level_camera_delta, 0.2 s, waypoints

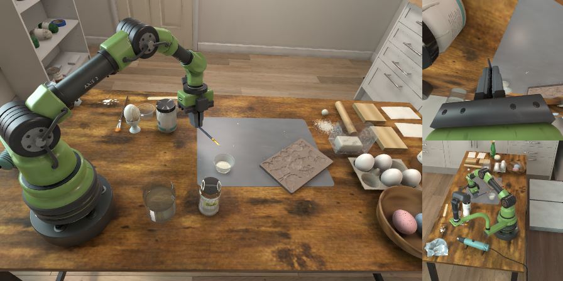R -15 509 591, 4 98 -20, 86 6 51, 4. Camera 584, 4 71 71, 100 -6 0

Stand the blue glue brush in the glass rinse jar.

R493479477484464505496
